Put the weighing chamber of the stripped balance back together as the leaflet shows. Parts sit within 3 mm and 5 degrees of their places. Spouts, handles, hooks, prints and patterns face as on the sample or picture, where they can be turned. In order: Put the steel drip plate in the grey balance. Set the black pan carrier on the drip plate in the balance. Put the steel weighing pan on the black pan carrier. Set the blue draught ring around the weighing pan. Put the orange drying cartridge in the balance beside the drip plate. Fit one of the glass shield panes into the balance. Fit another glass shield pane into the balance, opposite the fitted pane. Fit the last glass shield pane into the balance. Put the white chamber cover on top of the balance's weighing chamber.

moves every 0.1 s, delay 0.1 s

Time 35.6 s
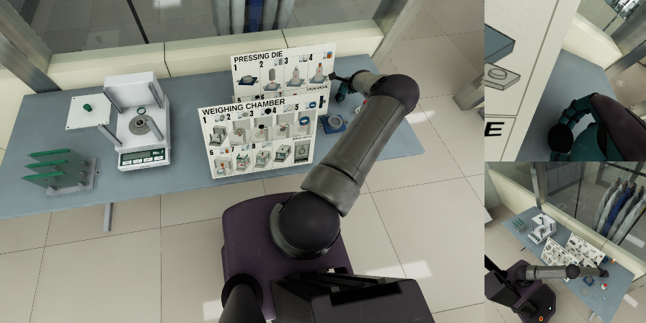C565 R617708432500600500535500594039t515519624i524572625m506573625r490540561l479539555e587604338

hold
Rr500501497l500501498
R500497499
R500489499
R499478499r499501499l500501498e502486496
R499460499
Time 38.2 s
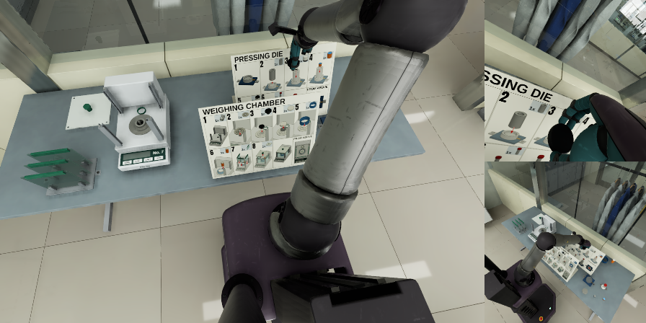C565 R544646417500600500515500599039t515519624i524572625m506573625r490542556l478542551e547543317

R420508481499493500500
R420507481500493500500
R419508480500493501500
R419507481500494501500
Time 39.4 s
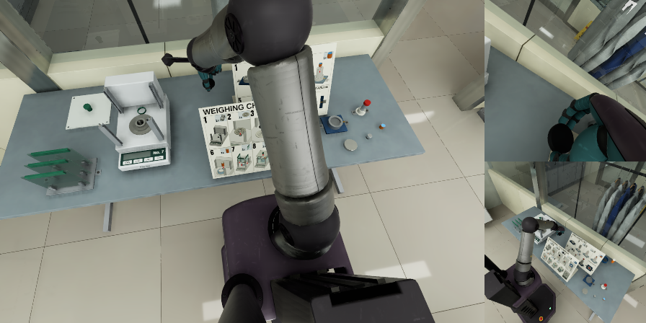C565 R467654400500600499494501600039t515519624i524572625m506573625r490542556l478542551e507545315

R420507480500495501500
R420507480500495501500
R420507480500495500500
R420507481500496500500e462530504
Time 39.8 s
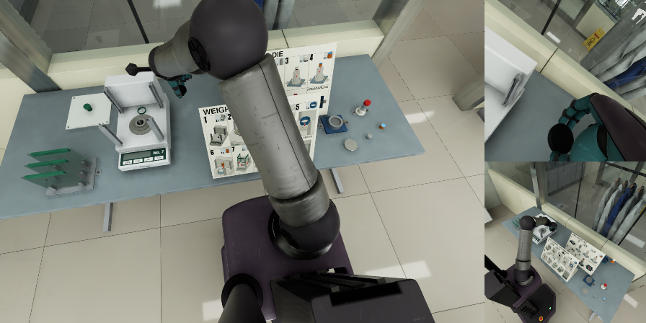C565 R441657394500600499489501599039t515519624i524572625m506573625r490542556l478542551e495551315

R420508481501496500500e461534504
R421509481
R423513481
R434527484500499501500t499512498r500501500
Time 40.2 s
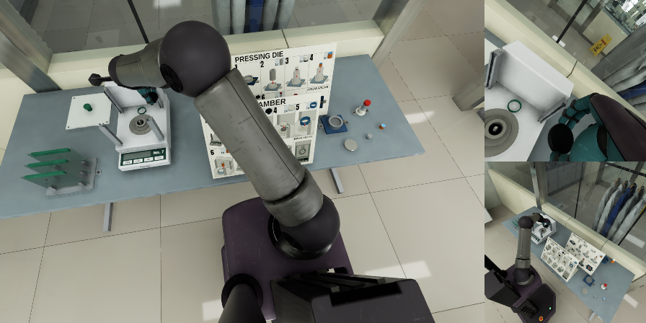C565 R415660388500600499484501599039t515519624i524572625m506573625r490542556l478542551e483561316

R448543487
R468551492
R484550495
R495539497t502511498
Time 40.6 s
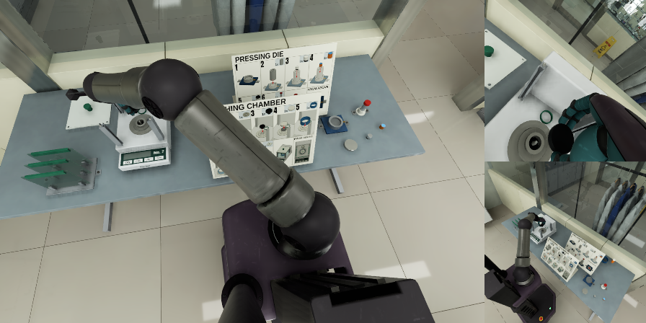C565 R397671384500600499483501599039t513519624i524572625m506573625r490543556l478542551e471577316

R500529498
R501516499
hold
R501502499
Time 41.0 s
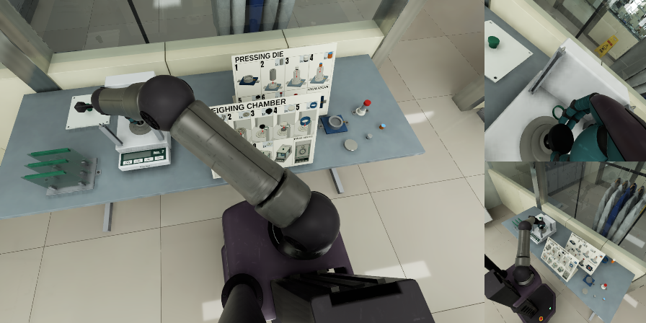C565 R395682383500600499483501599039t514519624i524572625m506573625r490543556l478542551e467584317

R501500499
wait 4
R502499499
R503499499
hold
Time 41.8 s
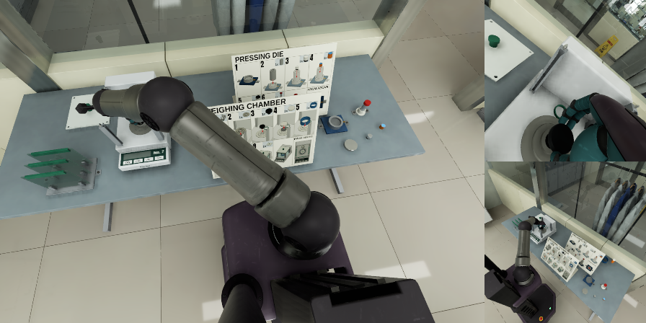C565 R395683383500600499483501599039t514519624i524572625m506573625r490543556l478542551e467584317

hold
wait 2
R501500500
R501501502
R501503503
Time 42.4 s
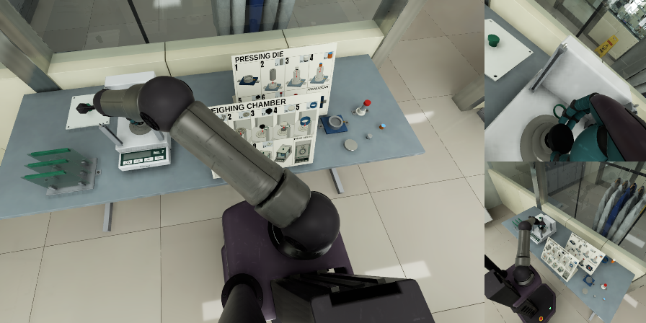C565 R395683384500600499483501599039t514519624i524572625m506573625r490543556l478542551e467584317

R501504502
R501506501
R501506500
R501506499
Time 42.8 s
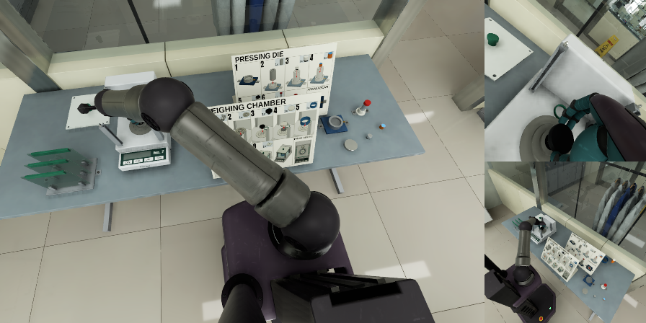C565 R395684384500600499483501599039t514519624i524572625m506573625r490543556l478542551e467586317

R501505499
R501506499
R502506499
R502506499
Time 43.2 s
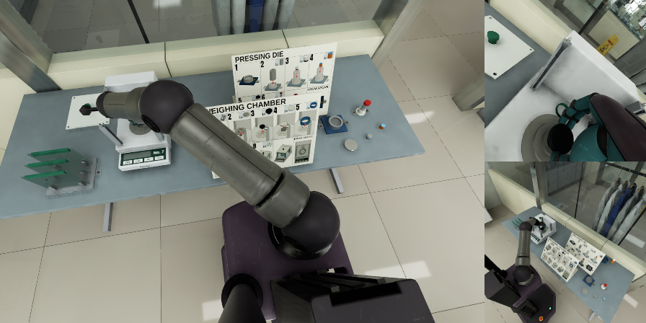C565 R395687385500600499483501599039t514519624i524572625m506573625r490543556l478542551e466587317

R502506499
R501505499
hold
hold
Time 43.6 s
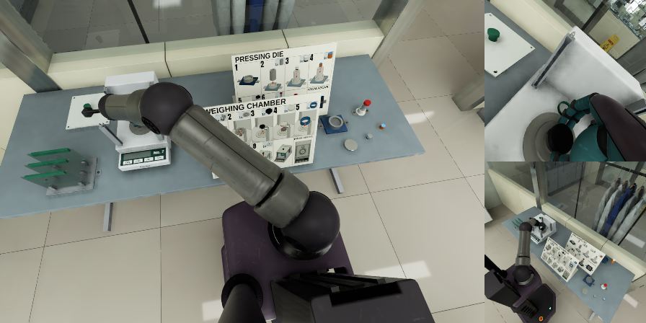C565 R395689384500600499483501599039t515519624i524572625m506573625r490543556l478542551e466589317

hold
Rt501506499i500497499m500497499
Rt500500501i500500501m500499500
Rt500498500i500502500m500502500
Rt500496500i500504500m500505500
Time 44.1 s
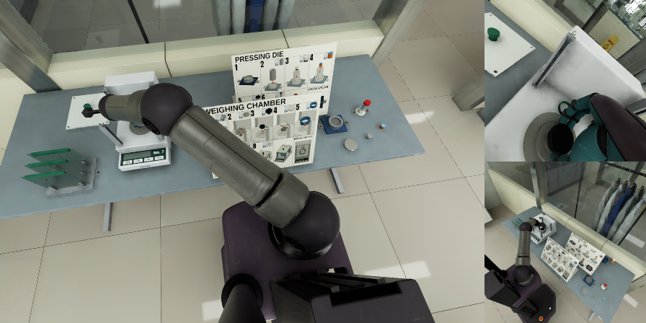C565 R395689385500600499483501599040t515518624i524573625m506573625r490543556l478542551e466589317

Rt500495500i500507500m500508500r500499502l500499501
Rt500496500i500506500r500498504l501498505
Rt500499500m500503500r500499503l500498504
Rr500499506l501498504
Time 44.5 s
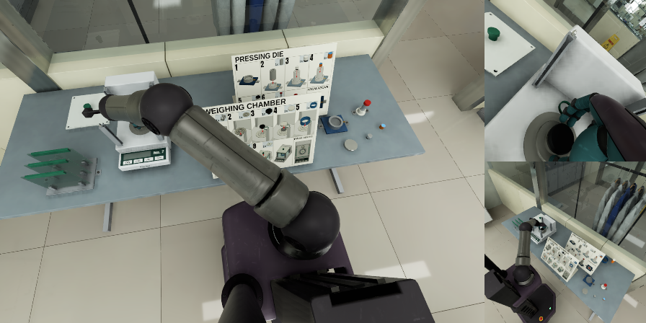C565 R395689384500600499483501599052t515513624i524579626m506580625r490542558l478541552e466589317

Rl500499504
Rr500499505
Rr500500502l500501503
Rr500500502l501500502
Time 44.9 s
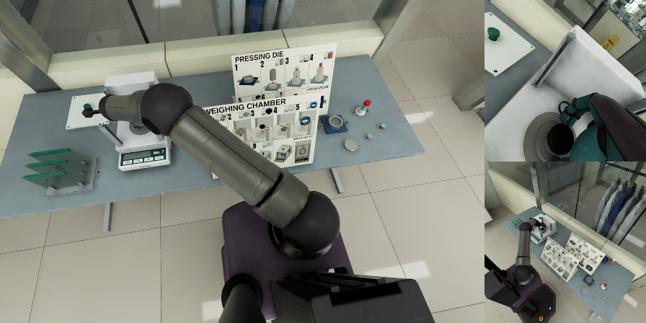C565 R395689384500600499483501599052t515513624i524580625m506580625r490541564l478539557e466589317

hold
hold
R502490499t500493500i500507500m500507500
R502479499
R503462499
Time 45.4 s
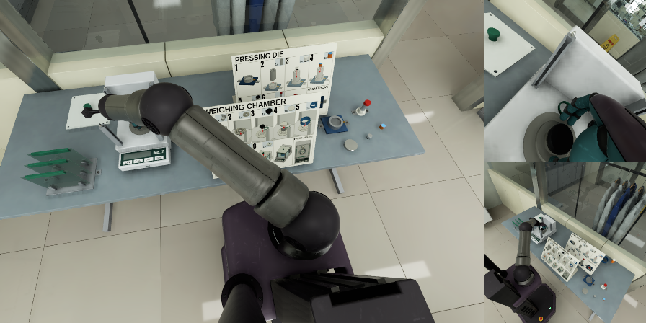C565 R395688384500600499483501599058t514510624i524583626m507584625r490541566l479539560e466589317

R505447499
R511434499e522459499
R518425498499501500500
R530424498499503500500
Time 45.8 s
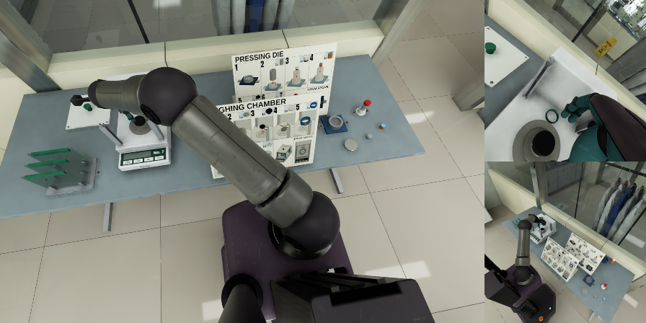C565 R397672384500600499483501599066t514507624i524587625m507587625r490541566l479539560e470579316

R541427496499504500500
R554436495500505500500
R564447494500506499500
R574460494500507499500
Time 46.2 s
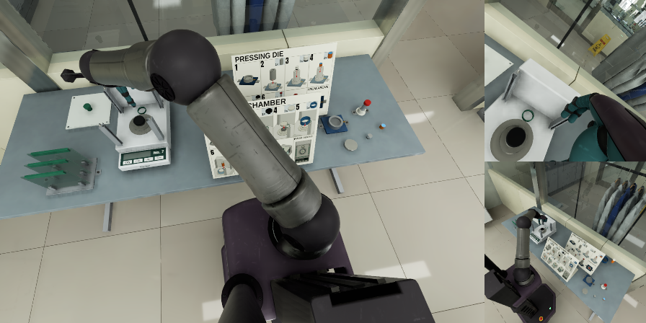C565 R409649384499600499488501599066t514507624i524587625m507587625r490541566l479539559e481561313

R580472494500507499500
R584482494500508500500
R586490494500508500500
R586495494500508500500
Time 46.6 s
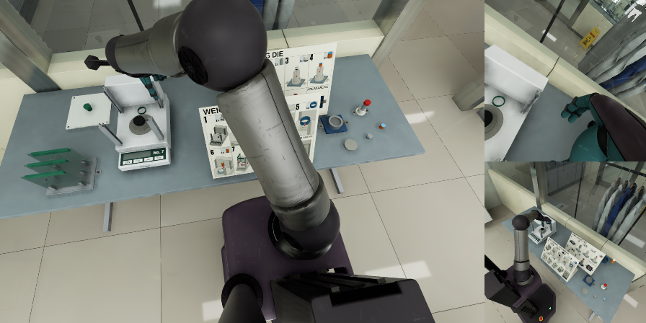C565 R434641382499600499496501600066t514507624i524587625m507587625r490541566l479539559e496546306

R586497493500508499500
R586498493500509499500
R587498493500509499500
R587499493500509500500
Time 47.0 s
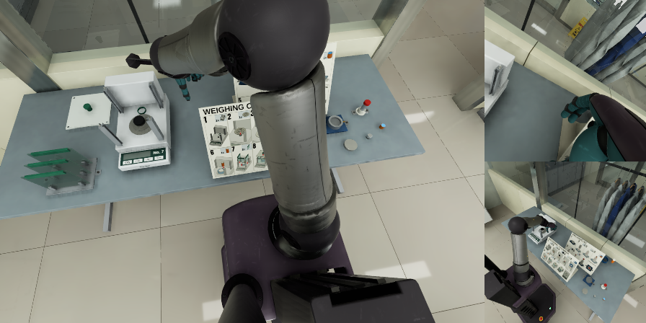C565 R461640381500600500505500600066t514507624i524587625m507587625r490541566l479539559e508537298

R587499493499509500500
R586499493499509500500
R586499493500510500500
R586499493500510500500
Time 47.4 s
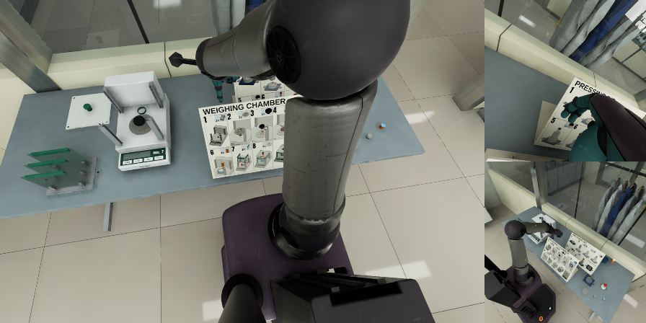C565 R488640379499600499515501599066t514507624i524587625m507587625r490541566l479539559e518532291

R586499493500510499500
R586498493500510499500
R586498493500509499500
R587499493500509500500
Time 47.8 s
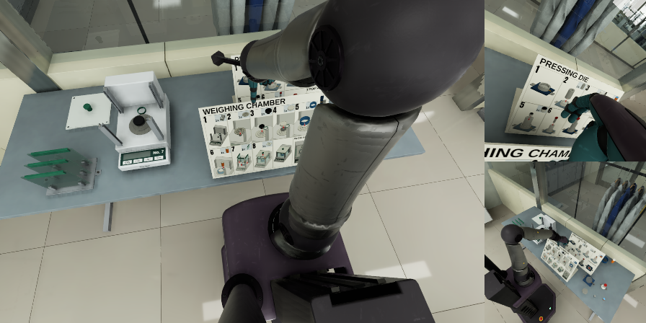C565 R515639377500600499525501597066t514507624i524587625m507587625r490541566l479539560e526530285

R587499493500509500500
R586499493500510500500
R586498493501510499500
R586499493501509499500
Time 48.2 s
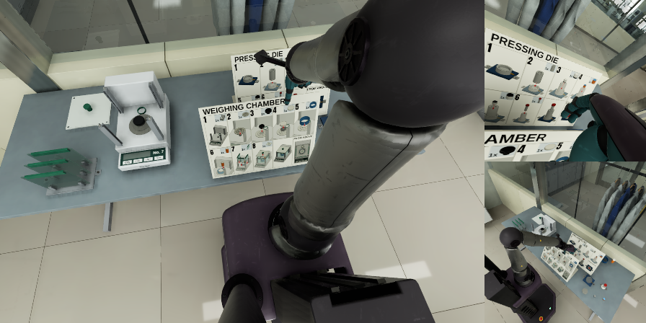C565 R542639376499600499535501594066t514507624i524587625m507587625r490541566l479539560e531529283

R586499493500509499500
R587502493500508499500
R586506493500508500500
R586512493501508500500
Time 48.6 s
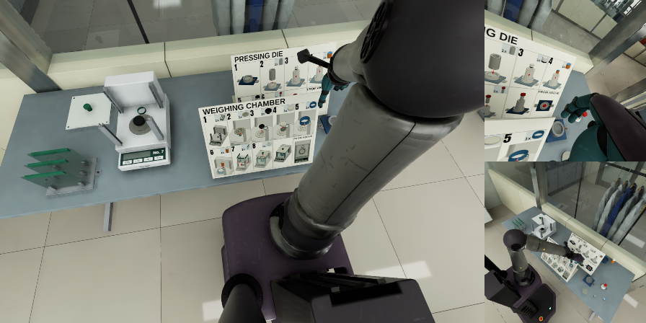C565 R569640374500600499544501590066t514507624i524587625m507587625r490541566l479539559e535530285

R584520493501508500500
R580530493500507499500
R575540493500507499500
R566551494500507499500
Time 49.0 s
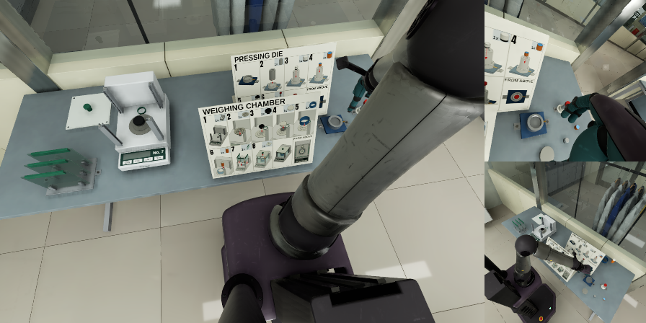C565 R595646372499600499551501586066t514507624i524587625m507587625r490541566l479539559e548532292

R557561494501506500500
R545570495501505500500
R535576496501504499500
R524580497e552550535
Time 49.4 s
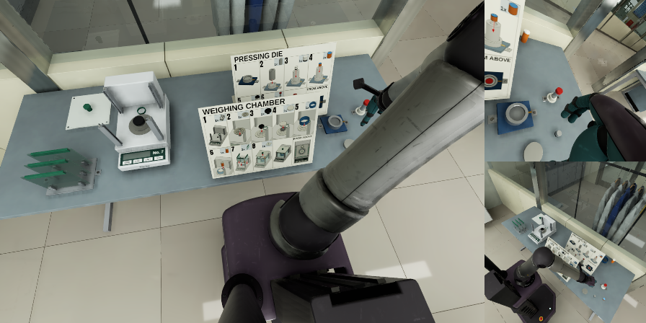C565 R613666371499600500557501582066t514507624i524587625m507587625r490541566l479539560e568542301

R515581497e547554536
R508578498e540555533
R503572498e534553529
R501558498500500500500e525545523
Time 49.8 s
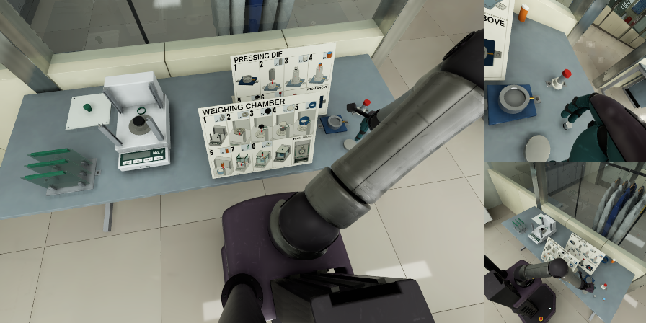C565 R618691371500600500558500581066t514507624i524587625m507587625r490541566l479539560e584558312

R500543498
R499525499
hold
hold
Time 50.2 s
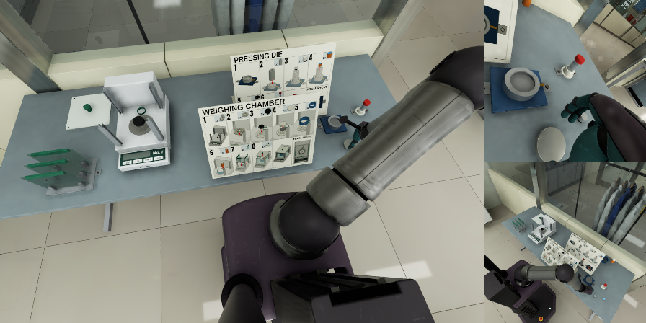C565 R618705370500600500558501582066t514507624i524587625m507587625r490541566l479539560e591571318

R499500499
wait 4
R498499499
hold
hold
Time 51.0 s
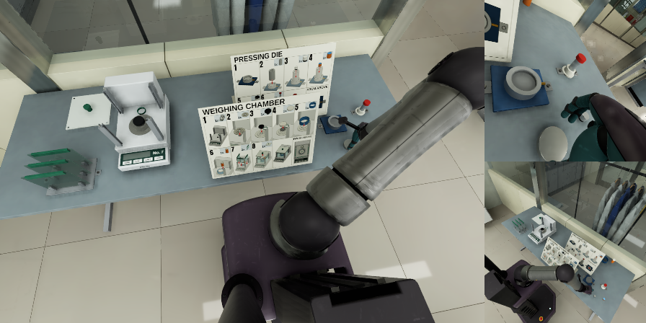C565 R618706370500600500558500581066t514507624i524587625m507587625r490541566l479539560e591572319

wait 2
R499501498
R499503497
R499505496
R499506496
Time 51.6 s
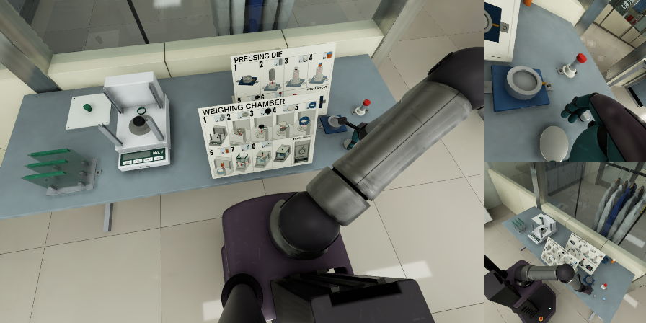C565 R618706370500600500558500581066t514507624i524587625m507587625r490541566l479539559e591572319

R499507497
R499507497
R499507498
R500506498
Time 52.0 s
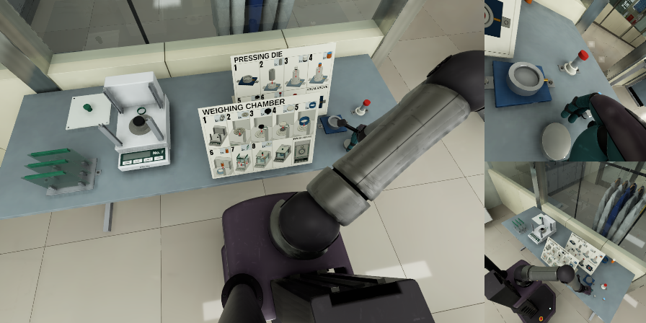C565 R617709369500600500558500582066t514507624i524587625m507587625r490541566l479539560e592574319

R500506499
R500506499
R499507499
R499506499
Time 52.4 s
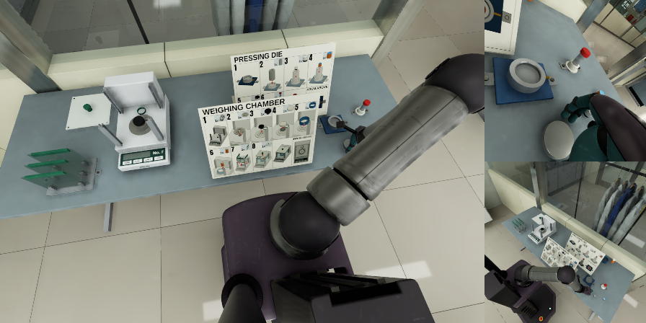C565 R618711369500600500558500581066t514507624i524587625m507587625r490541566l479539560e593576320

R499504499
hold
R499499499
hold
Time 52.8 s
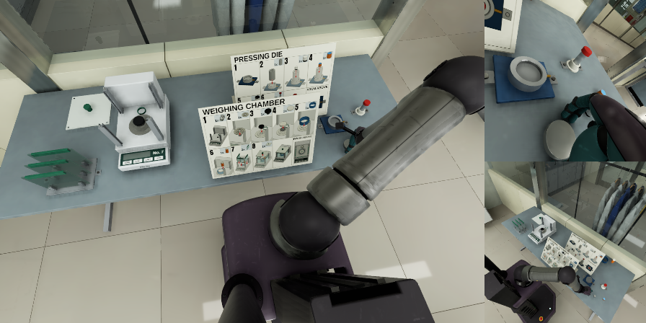C565 R618712369500600500558500581065t514507624i524587625m507587625r490541566l479539560e594577320

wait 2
Rm500501500
hold
Rt501506500i500495500m500495500
R499499499
Ri500495500
Rt500505500i500495500m500495500
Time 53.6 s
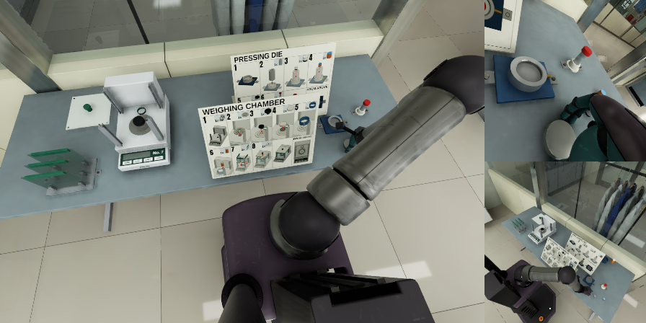C565 R618712369500600500558500581059t515510624i524583625m506584625r490541566l479539560e593577320

Rt500504500i500495500m500495500
Rt500504500i500495500m500495500
Rt500501500i500499500m500499500
Rt500508500i499498500m500498500r500500499l500500499
Rt501514499i499495500m500496499r500500497l500500497
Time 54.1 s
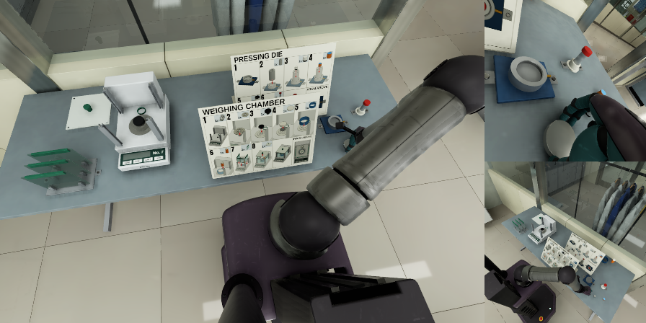C565 R618712369500600500558500581052t515512624i524579626m506580625r490541566l479539559e593576320

Rt501516498i499494499m500494499l501500497
Rt501516498i499491499m500492499r500500497
Rm500492498r500500497l501501497
hold
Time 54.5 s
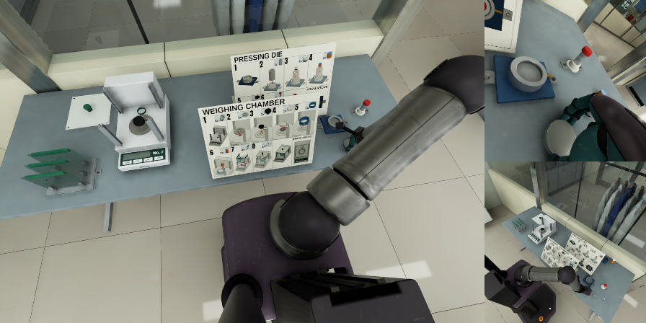C565 R618712369500600500558500581050t515515625i524579626m506580625r490540562l479539556e593576320

Rr500500497
Rr500500497l500500498
hold
hold
R499490499r499501498l500501498
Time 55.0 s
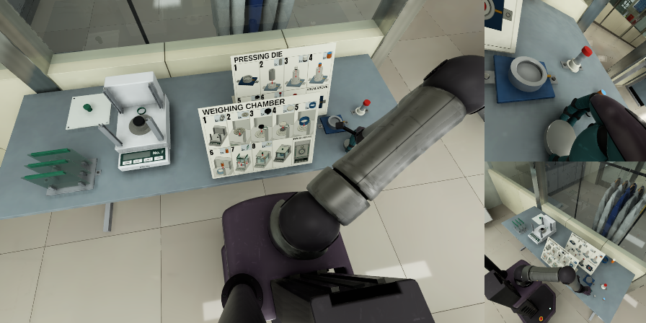C565 R618712369500600500558500581050t515514625i524579626m506579625r491540559l479540553e593576320

R499478499
R499458499
R499441499
R496427499500498500500r500502499l500501499
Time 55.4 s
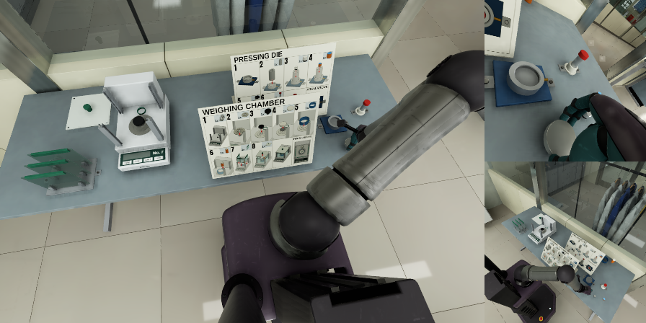C565 R617707369500600500558500581050t515514625i524579626m506579625r490541557l479541551e591572318

R493419499500496500500
R486415499500493500500
R479415499500490500500
R468418500500487500500
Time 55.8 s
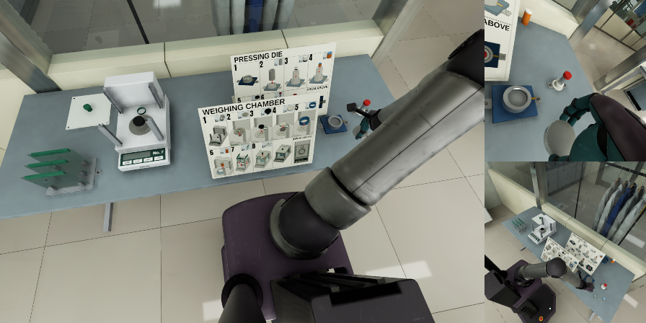C565 R616683369500600500555500583050t515514625i524579626m506579625r490543556l478542550e582554308

R459423501500485500500
R448431502500484500500
R439439502500483500500
R430450503500482500500
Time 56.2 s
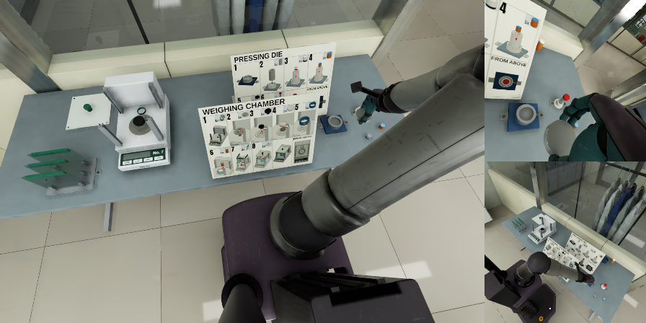C565 R604658370500600500542500591050t515514625i524579626m506579625r490543556l478542550e570540291

R423460504500481500500
R417471505499480500500
R414479505499480501500
R413487505500479501500
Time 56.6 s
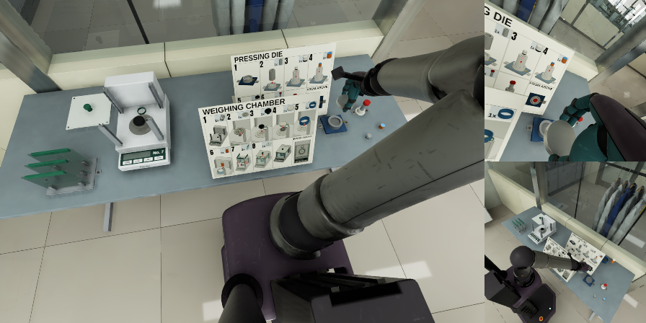C565 R581643372501600500523500597050t515514625i524579626m506579625r490543556l478542550e559533281

R412491505500479501500
R412494505500479501500
R412495505500478501500
R412496506500478501500
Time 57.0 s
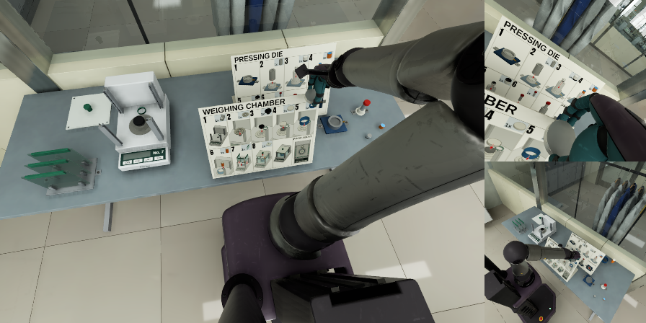C565 R554640373501600500501500600050t515514625i524579626m506579625r490543556l478542550e551531279

R412496506500478501500
R412496506500477500500
R412495505500477500500
R412495505500477501500
